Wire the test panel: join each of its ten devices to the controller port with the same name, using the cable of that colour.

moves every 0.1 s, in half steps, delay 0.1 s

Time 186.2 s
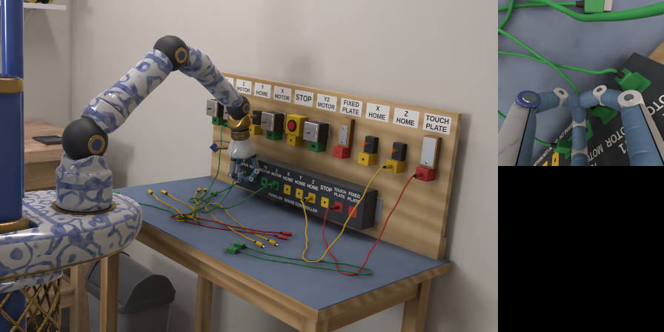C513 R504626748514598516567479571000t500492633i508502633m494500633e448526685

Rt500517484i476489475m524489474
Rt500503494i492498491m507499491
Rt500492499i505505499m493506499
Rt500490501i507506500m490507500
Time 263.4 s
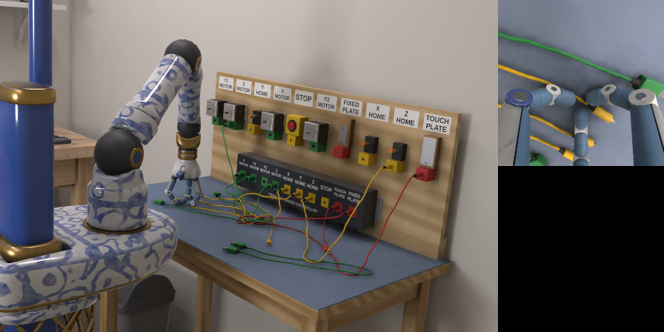C513 R460644728500600500420500560016t500484631i514508633m486508633e458527668

hold
Rt500498502i496498500m505497500
hold
Ri496497500
Ri496497500m505497500
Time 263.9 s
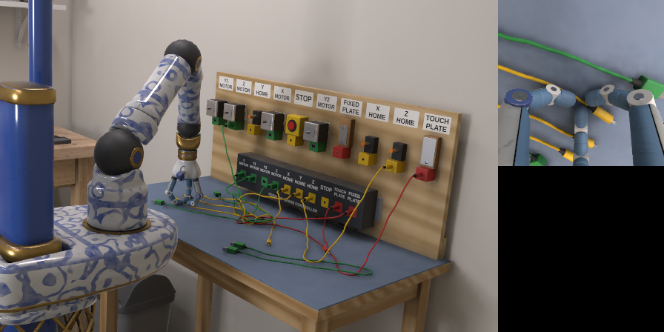C513 R460644728500600500420501560013t500484631i512507633m489506633e458527669

Rt500498502i496497500m505497500
Ri495498500
Ri495498500m505497500
Ri494498499m505497499
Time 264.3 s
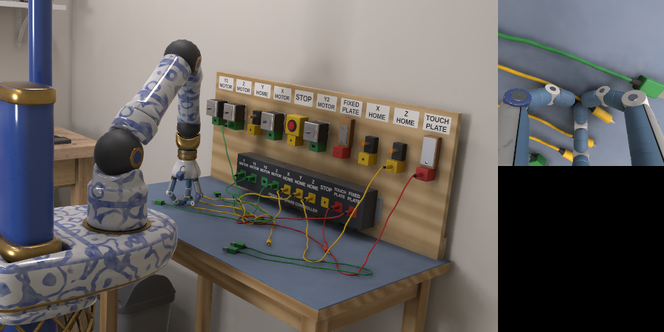C513 R459644728500600500420501560007t500483631i509504633m493504633e458527669

Ri498500499m506497499
R502508499t500501501i496499498m504499498
Rt500504499i493497495m507497495
Rt500506498i489495492m510495492
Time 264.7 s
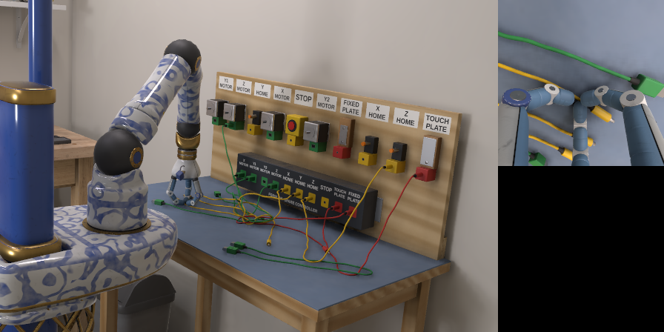C513 R459644729500600500420500560007t500482631i509503634m494503634e458527668

Rt500507497i488494491m511494491
hold
hold
hold
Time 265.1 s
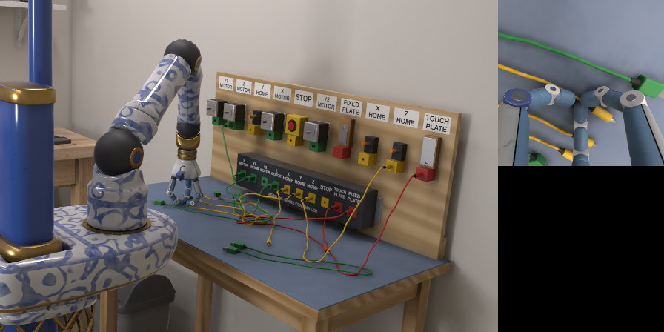C513 R459644728500600500420500560006t500483631i508504634m494503634e458527668

R502498499
R502490499
R503482501i488496492m512496492
R500478500t500502500
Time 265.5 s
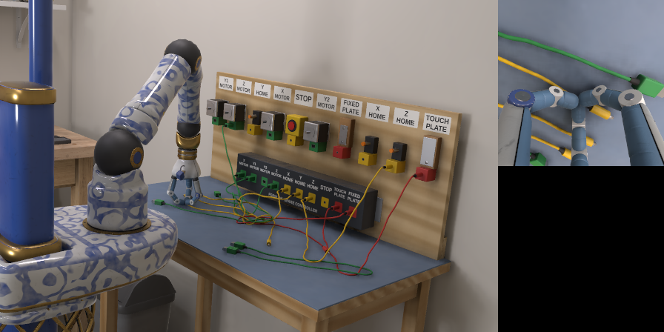C513 R459643728500600500420500560002t500488629i508500633m494500633e458527668

R500472500
R500468500t500503499i487497492
R500462500t500501500i490498494m510498494
R500460500i489498494
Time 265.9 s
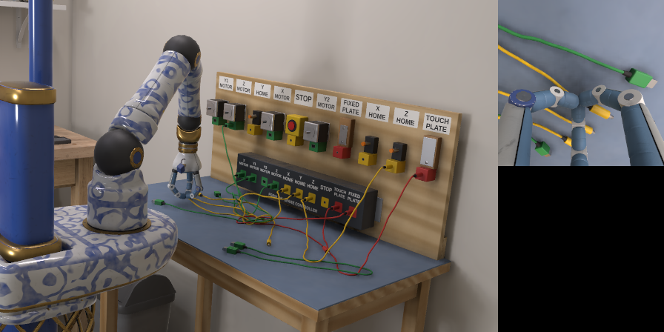C513 R460637728500600500420500560001t500488630i508500633m494499633e458524666

R500464500
R500472500m511498494
R500484500
R500494500
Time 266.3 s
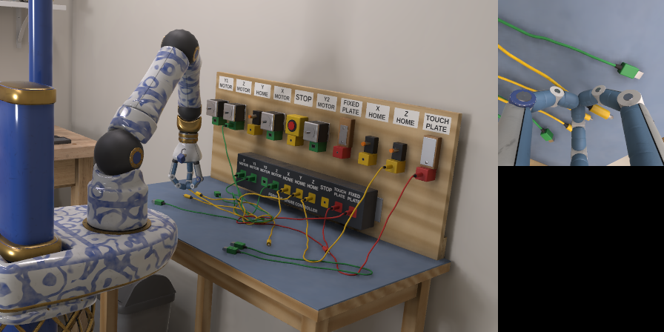C513 R459630728500600500420500560001t500488630i508500634m494499634e457520662

Rt500502499m511498493
hold
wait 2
R511496491501514502500
R522492482501530502500t500501500i490499494m510499494
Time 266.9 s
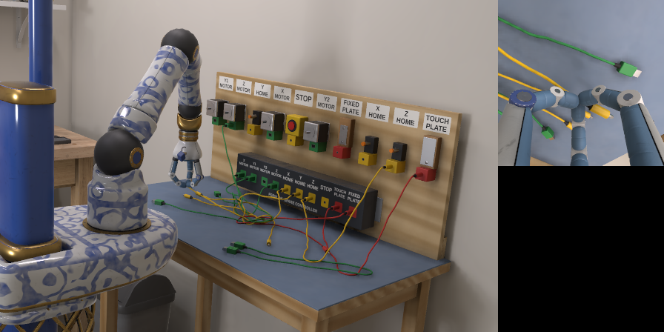C513 R459629728500600500420500560001t500488630i508500634m494499634e457520662

R534488472503540501500t500500501i491499495m509499495
R543484464503544501500
R553480453502550503500
R564476444502554503500t500501500
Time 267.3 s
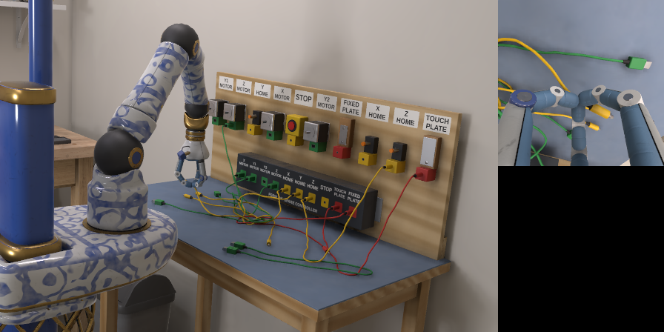C513 R466627723499600502439498579001t500488631i508500634m494500634e457516657

R573474439504556502500t500501499i490498494m510498494
R578472433503560501500t500502499i489498493m511497493
R582470431503562501500t500503498i488497492m512497492
R582470431504564500500i487497491m513497491
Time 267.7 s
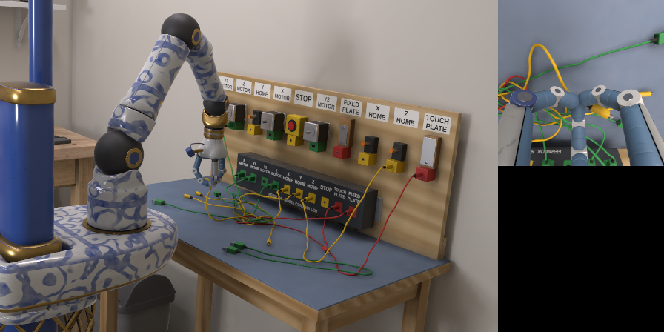C513 R481621710499600505477495597001t500488631i508500634m494500634e459510646

R582470431504562500500t500504498i486496491m514496491
R582470431504562500500i486496490m514496490
R582470431502558499500
R583472432502556499500t500504497i485496490m515496490
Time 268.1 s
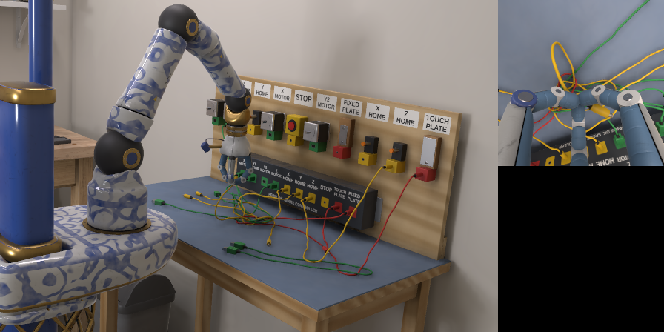C513 R499615695502600509524491597000t500489631i508500635m494499635e458505637

R588476436502552496500t500503498i486496491m513496491
R592484443502546496500i487497492m512497492
R599496458501540497500t500502499i488498493m512497493
R605510475501534497500t500501499i490499494m510498494
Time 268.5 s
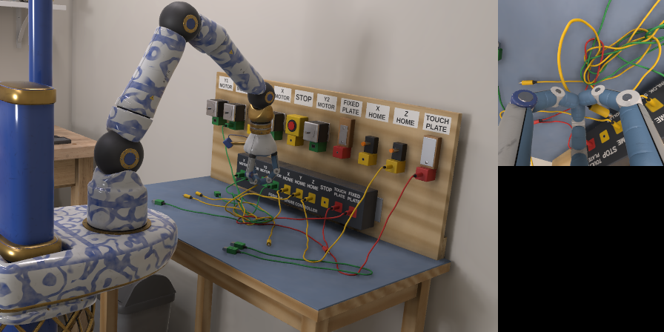C513 R518610681507599510558488580000t500489631i507500635m494499635e460504632

R604528497501520497500m511498494
R596542511t500503499i488498493m512497493
R580550523t500503498i487497492m513497492
R566552530t500504498i486497491m513496491
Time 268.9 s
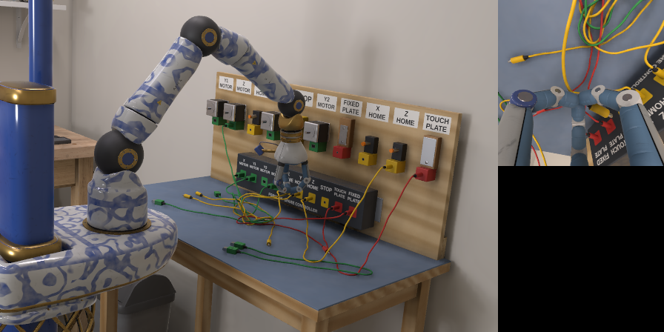C513 R540615679509599509571488570001t500488632i508500635m494499635e474513637

R546546533t500505497i485496490m515496490
R533540531i485495489m515495489
R522532524
R515522517502500499500i486496490m514496490
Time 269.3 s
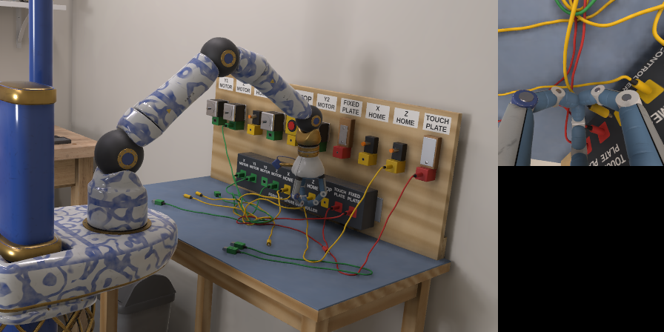C513 R551625685509599508571488570000t500489632i507500635m494499635e484524643

R508510509t500504497i487497491m513497491
Rt500502499i489498494m511498494
hold
hold
